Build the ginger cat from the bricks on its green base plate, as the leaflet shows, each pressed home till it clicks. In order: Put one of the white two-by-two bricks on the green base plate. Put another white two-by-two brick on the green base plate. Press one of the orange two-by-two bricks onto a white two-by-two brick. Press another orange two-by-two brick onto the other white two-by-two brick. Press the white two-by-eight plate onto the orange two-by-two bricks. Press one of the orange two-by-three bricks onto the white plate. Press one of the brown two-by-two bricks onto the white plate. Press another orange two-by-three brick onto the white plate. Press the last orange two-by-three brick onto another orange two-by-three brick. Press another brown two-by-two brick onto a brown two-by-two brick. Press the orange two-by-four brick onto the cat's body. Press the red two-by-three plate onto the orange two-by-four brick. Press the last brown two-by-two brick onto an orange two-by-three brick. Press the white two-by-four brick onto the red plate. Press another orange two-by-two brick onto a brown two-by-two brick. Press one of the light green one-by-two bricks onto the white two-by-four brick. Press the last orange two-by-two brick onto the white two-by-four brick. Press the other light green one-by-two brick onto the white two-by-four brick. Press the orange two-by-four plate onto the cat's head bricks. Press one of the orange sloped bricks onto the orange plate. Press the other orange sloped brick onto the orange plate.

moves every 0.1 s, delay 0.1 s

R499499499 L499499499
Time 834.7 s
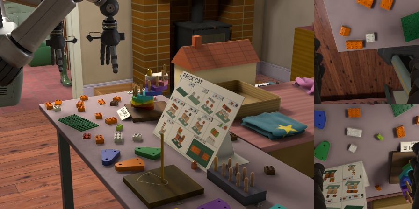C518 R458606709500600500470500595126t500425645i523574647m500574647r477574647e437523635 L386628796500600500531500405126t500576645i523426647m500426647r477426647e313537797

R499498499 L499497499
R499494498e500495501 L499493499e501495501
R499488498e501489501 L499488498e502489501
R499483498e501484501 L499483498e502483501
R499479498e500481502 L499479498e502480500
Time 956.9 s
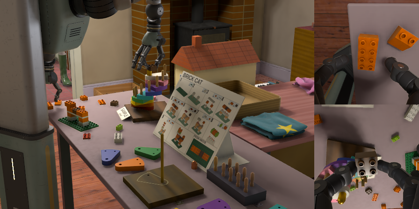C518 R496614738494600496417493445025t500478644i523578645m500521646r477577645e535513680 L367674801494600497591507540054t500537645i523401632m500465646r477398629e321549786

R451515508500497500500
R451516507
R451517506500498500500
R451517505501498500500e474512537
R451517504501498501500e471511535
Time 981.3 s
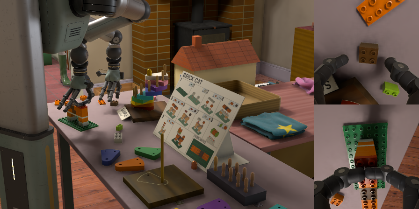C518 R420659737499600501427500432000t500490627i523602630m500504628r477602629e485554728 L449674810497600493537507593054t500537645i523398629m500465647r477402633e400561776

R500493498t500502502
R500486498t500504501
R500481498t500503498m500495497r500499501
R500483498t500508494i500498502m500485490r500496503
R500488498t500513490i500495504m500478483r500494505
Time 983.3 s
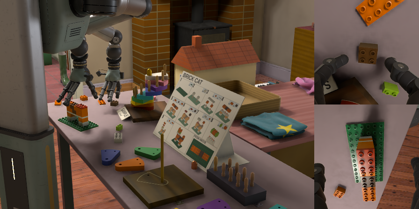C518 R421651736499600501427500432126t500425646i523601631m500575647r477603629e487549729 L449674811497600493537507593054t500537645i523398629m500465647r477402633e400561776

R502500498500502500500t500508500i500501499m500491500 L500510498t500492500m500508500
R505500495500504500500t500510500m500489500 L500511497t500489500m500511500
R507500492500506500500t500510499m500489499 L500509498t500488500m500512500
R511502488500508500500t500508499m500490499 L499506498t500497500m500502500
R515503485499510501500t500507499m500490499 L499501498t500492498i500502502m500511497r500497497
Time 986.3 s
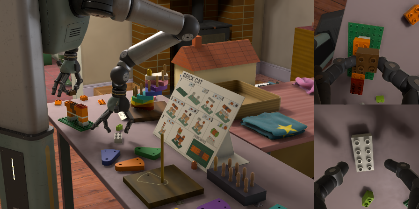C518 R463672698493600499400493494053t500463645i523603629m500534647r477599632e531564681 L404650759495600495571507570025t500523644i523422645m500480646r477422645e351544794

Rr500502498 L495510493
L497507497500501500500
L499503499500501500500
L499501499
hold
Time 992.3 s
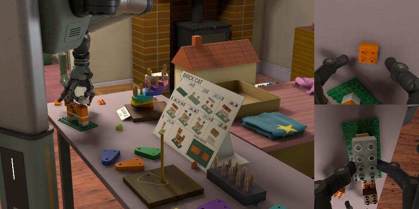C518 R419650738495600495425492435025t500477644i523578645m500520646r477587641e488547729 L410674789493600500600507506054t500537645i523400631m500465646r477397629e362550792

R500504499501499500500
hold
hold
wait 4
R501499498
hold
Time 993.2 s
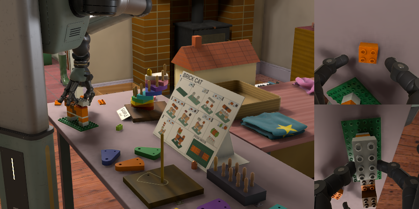C518 R419652738495600495426493433025t500477644i523578645m500520646r477587641e487548729 L410674789493600500600507506054t500537645i523400631m500465646r477397629e362550792

hold
hold
R500501499500499500500
R500503499499498500500
R500503498499498500500
R501502498
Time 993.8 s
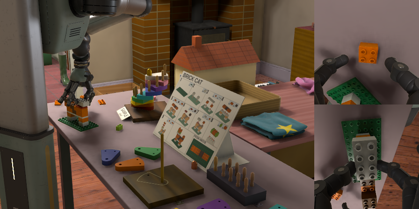C518 R419652738495600495427493432025t500477644i523578645m500520646r477587641e487548729 L410674789493600500600507506054t500537645i523400631m500465646r477397629e362550792

R501502499
hold
R500500499
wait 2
R500505499501500500500
R500510499
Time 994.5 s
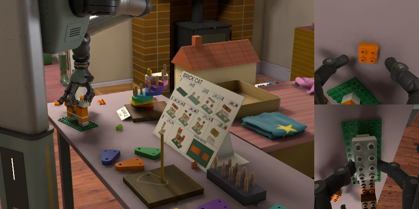C518 R419653738495600494428492431025t500477644i523578645m500520646r477587641e487549729 L410674789493600500600507506054t500537645i523400631m500465646r477397629e362550792

R501512498
R501513498
hold
hold
R500511498
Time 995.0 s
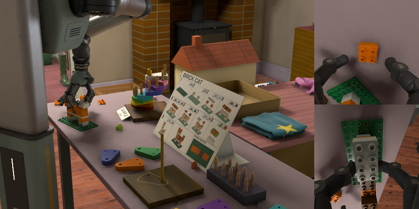C518 R419655738495600496428493431024t500479643i523578645m500521645r477587641e486550729 L410673789493600500600507506054t500537645i523400631m500465646r477397629e362550792

hold
R500510498t500518494m500470488 L500500499t500498500i500498498m500501500
R500507498t500506498m500489497r500501500 L500505499t500495500m500505500e499507499
R500504498t500499500m500499500 L500511500500499499500t500492500m500508500e497516497
R500501499m500500501 L500512500t500489500m500511500e499514497
R500500499t500499500 L500509499t500488500i500497497m500511500e503508498
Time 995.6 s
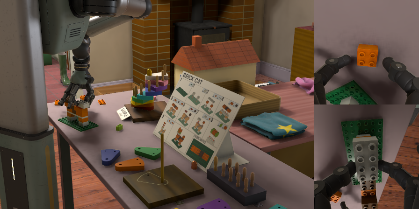C518 R419655738495600495428493431027t500477643i523578645m500522645r477587641e487550729 L410677789493600500600507507044t500532645i523401632m500470646r477397629e361554792

Rm500499500 L500506498500500500500t500497500m500501500e503506498
R501499498t500497500m500501499 Lt500492498i500498498m500510497r500502502
R501498498t500492501i500508496m500507500r500504497 L500500499t500484494i500501500m500524491r500506505
R501496498t500486501i500514492m500513500r500509493 Lt500475490i500503503m500536483
R502491499500499500500t500489502i500515491m500511501r500511492 Lt500475489i500505504m500535482r500506505
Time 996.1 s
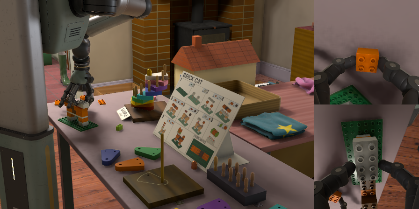C518 R419654738495600495428493431036t500472644i523582643m500527646r477590639e487550729 L410680789493600499600507507026t500523644i523403634m500480645r477401632e361556791

R504487498t500493501i500513491m500506501r500510492 Lt500475489i500505503m500534483r500506505
R510485495500497500500i500511491r500507495 L501498498i500505503r500507505
R517485493500495500500i500508493 L501496498i500504503r500507505
R528490491500495500500i500506495r500503497 L500491498500498500500i500507504m500535483r500506504
R536498488500494500500i500503498 L500486498500497500500r500506504
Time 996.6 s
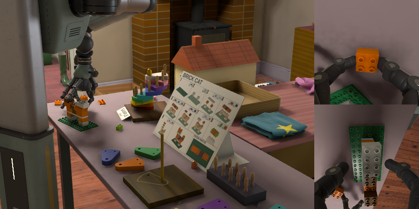C518 R425647737495600495432493427053t500464645i523600631m500535647r477601631e492545727 L410679789493600499600507507025t500523644i523410639m500480645r477410639e361556791

R542507487500494500500 L499481495500494500500i500503502
R544514486500494501500e535499478 L498476491500491501500i500504502m500535482
R543520485500493500500 L496470486500488501500
R541523486500493500500 L494466480500487500500t500476490i500502501
R536526488500494500500 L492465474500486500500i500502501
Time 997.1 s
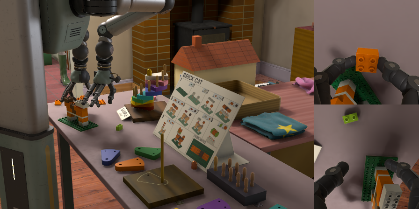C518 R448654730496600494441493420053t500464645i523602629m500535647r477602629e509543717 L409666784493600498597507523025t500523644i523418644m500480645r477415642e356551793

R530527490500494500500 L492465470500485501500e492484502
R523527492500494500500 L491467467500485501500e496482502
R516524495500495500500 L490471465500486501500e495485502
R509518497501496500500 L490478465500485501500
R504513498501497500500e501512495 L491486469500485500500
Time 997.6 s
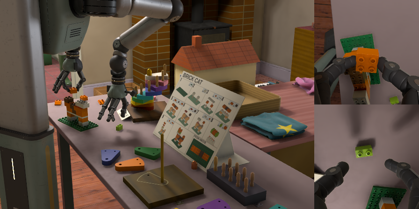C518 R462668726496600494450493414053t500464645i523602630m500535647r477602629e518550709 L405649767494600497587507549025t500523644i523419644m500480645r477415642e350542794

R501508499500498500500e502512494 L493496475499487500500
R500504499500499500500e501510495 L495503483499489501500
Re501505497 L498507490500492501500
R500501499 L499508494500495500500
L499506497500497500500
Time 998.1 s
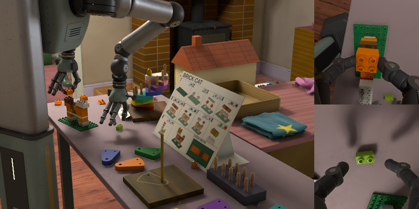C518 R462672726497600494452493412053t500464645i523602630m500535647r477602629e518555706 L402648757494600496576507565025t500523644i523419644m500480645r477415642e350543794

L499503499
hold
hold
hold
L501501499500499499500
L501503499500499498500
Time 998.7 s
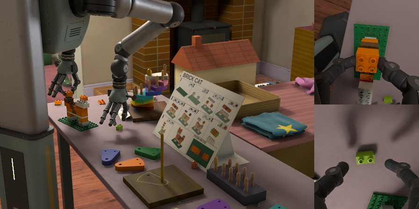C518 R462672726497600494452493413053t500464645i523602630m500535647r477602629e518555706 L402650757495600495574507567025t500523644i523419644m500480645r477415642e350545793

L500504499
L500503499500500499500
L500502499
L500501499
hold
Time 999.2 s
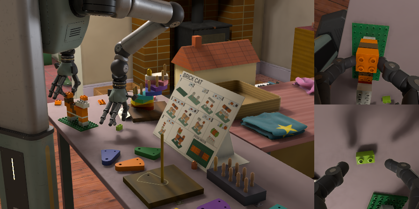C518 R462672726497600494452493413053t500464645i523602630m500535647r477602629e518555706 L402652757497600495573506568025t500523644i523419644m500480645r477415642e348546793

hold
L500504499
L500508499
L500509499
L500508499
hold
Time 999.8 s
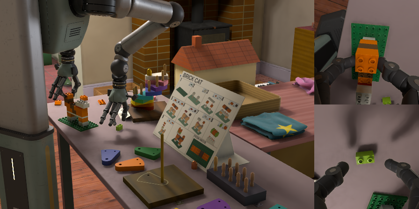C518 R462672726497600494452493412053t500464645i523602630m500535647r477602629e518555706 L402653757497600495573505568024t500522643i523419644m500479645r477415642e349547793

hold
R499507501500499500500t500502500m500498500 L500505499500500500500t500482494m500528489
R499513501500498500500t500505500m500495500 L499502499t500494498m500510497
R499513500500498500500t500509500m500491500 L499501499t500501500m500501500
R499510499t500511500m500489500 L500500499m500501500
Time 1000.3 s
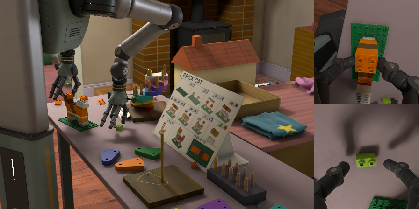C518 R462676726497600494454493412048t500466645i523602630m500532647r477602629e517557706 L402653757497600495574505568026t500522643i523419644m500478645r477415642e348547793

R499507499t500512500m500488500 Lt500501500m500501500
R500503499t500503500m500495499 Lt500501500m500501500
Rt500512497i500497503m500483494r500496503 L500499499t500503500m500498500
Rt500520492i500494505m500470486r500494505 L500496499t500508501i500493496m500493501r500494496
R500500499t500527488i500494505m500463481r500494505 L500491499t500513501i500487492m500487501r500490493
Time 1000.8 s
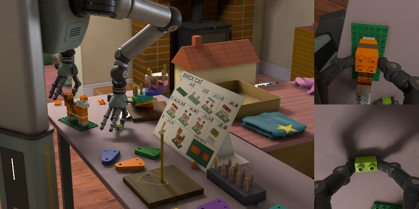C518 R462678726497600494454493411027t500476645i523601631m500520646r477600631e516559706 L402653757497600495573505568031t500525643i523419644m500476645r477415642e348547793

Ri500494505m500465482r500494505 L499487501t500510501i500483489m500490501r500487491
R500498498i500494505m500464482r500494505 L499484505501500499500r500490492
R499495498i500493505r500493505 L498483511i500491493r500492493
R499490499500501500500r500493504 L497487519i500495495
R498486500500502500500r500493504 L498494526501500499500r500496497
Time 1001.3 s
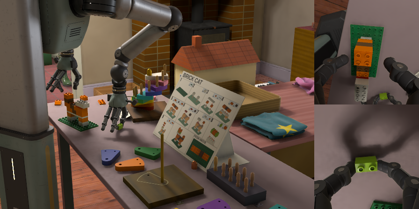C518 R462677726497600494454493412025t500478644i523591639m500520646r477591638e517559706 L402645761498600496574504568052t500535645i523401632m500465646r477401632e345543793

R494479501500504500500i500496502r500493504 L498503530i500497497
R490472502500505500500i500496502r500493504 L497510531502500499500t500501500i500498498
R483467502500506500500i500495503r500493504 L497513527
R477464503500507500500i500495503e491482514 L497512522e497502499
R471464503500507500500 L498509516502500499500e499499500
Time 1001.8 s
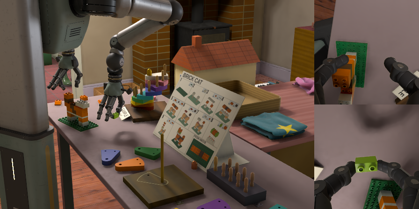C518 R456663727496600494446493416025t500478644i523585642m500520646r477581644e517553708 L401649777499600498574502568053t500536645i523402633m500465646r477397629e338542792

R466464504500508499500 L499506511i500498498e498500500
R463466505500508499500 L499504505
R462470505500507500500 L500501502
R464478504499507500500 L501500500
R466486504500507500500
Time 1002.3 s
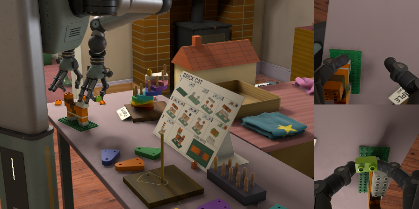C518 R437645730496600495435493424025t500478644i523582644m500520646r477579645e507545719 L400652782500600500574500568053t500536645i523404635m500465646r477398629e338542792

R473495503500507500500
R479503502500506500500
R488508501500504501500
R494509500501503501500
R498506499
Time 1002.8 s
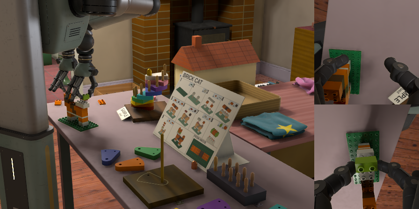C518 R425645732495600495427493432025t500478644i523582644m500520646r477579645e496547725 L400652782500600500574500568053t500536645i523404635m500465646r477398629e338542792

R500503498500501500500
hold
R500500499
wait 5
L501499498
hold
hold
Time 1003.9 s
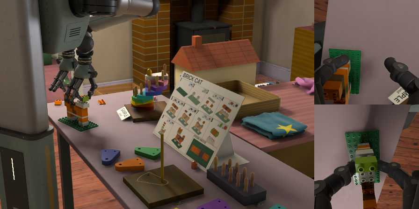C518 R424647732495600495426493433025t500478644i523582644m500520646r477579645e495549725 L400652782500600500574500568053t500536645i523404635m500465646r477398629e338542792

hold
R500502499501499499500
R500505499502499499500
R500505499
R501503498
R501502498
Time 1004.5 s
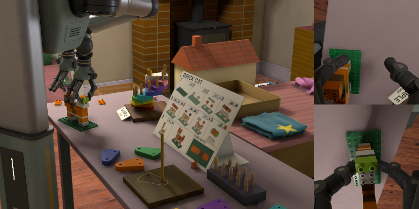C518 R424649733496600497427495432025t500478644i523582644m500520646r477579645e494550725 L400652782500600500574500568053t500536645i523404635m500465646r477398629e338542792

hold
R500501499
hold
hold
R501503498502500501500
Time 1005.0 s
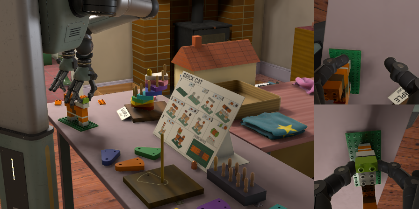C518 R424649733496600497427495432025t500478644i523582644m500520646r477579645e494550725 L400652782500600500574500568053t500536645i523404635m500465646r477398629e338542792

R501506498503501502500
R501507498
R500506499501500501500
R500507499 L500499499
hold
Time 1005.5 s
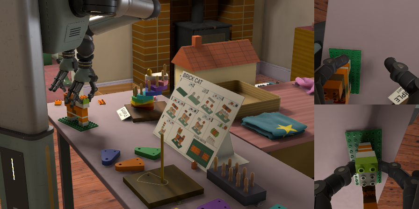C518 R425650733494600500426495432024t500478644i523582644m500520645r477579645e496551724 L400652782500600500574500568053t500536645i523404635m500465646r477398629e338542792

hold
hold
R500504499t500512496m500480493 L502498500
R500502499t500499500m500499500 L503497501
R500501499m500500501 L507495503
R500500499501500499500m500500501 L512492505
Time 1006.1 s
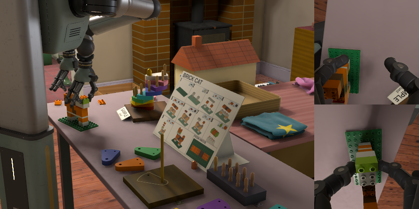C518 R425650733493600500426495432027t500477644i523582644m500522646r477579645e496551724 L401651783500600500574500568053t500536645i523404635m500465646r477398629e338542792

Rt500499500m500499500 L518487508
R500500498m500500499 L523484512
R500498498t500495500i500501499m500504499r500502499 L529480515
R501495498t500489501i500511493m500510500r500512493 L532479517
R501490499t500486501i500516490m500512501r500514492e503490501 L534478517
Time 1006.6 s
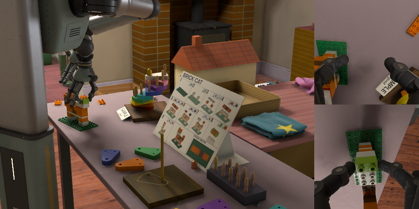C518 R425650733494600500426496432033t500474644i523582643m500525646r477580644e496551724 L413643790500600500574500568053t500536645i523404635m500465646r477398629e347539794

R503484501t500491501i500515489m500509501r500513492 L532478516
R507476504i500511492m500504500r500512491 L528481514
R512470507m500501500r500510492e510469498 L523484511
R518466512500501499500i500504496e512458497 L517489507e518491499
R523464516i500502498e516461492 L512492505e515490498
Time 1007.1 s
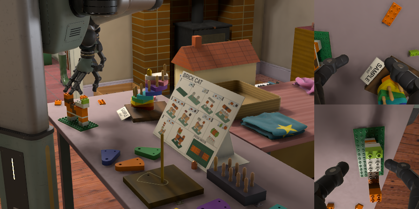C518 R429638736495600501426496432053t500464645i523601631m500535646r477600632e498541724 L429634798500600499574500568053t500536645i523404635m500465646r477398629e361533794

R529464519r500502498 L506495503e509490499
R533464522500500499500e520464484 L503497501e508493498
R535466523e516460483
R535467524500500499500e513467483
R536468525e513476483
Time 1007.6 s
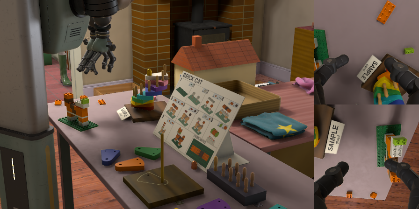C518 R446619747496600501426498433053t500464645i523603629m500535646r477602629e508520717 L431632800500600500574500568053t500536645i523404635m500465646r477398629e365529793

R536469525500500499500
R537469526
R537470525500500499500e499472489
R535472523500500498500e494471492
R532473522e495481495
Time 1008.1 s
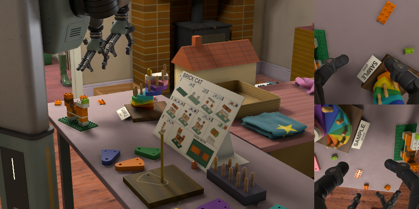C518 R466602762498600500426498433053t500464645i523603629m500535646r477602629e513506709 L431632800500600500574500568053t500536645i523404635m500465646r477398629e365529793

R527477519500500499500
R523481516500500499500 L500499499
R516486511
R511490506500500499500
R506494503
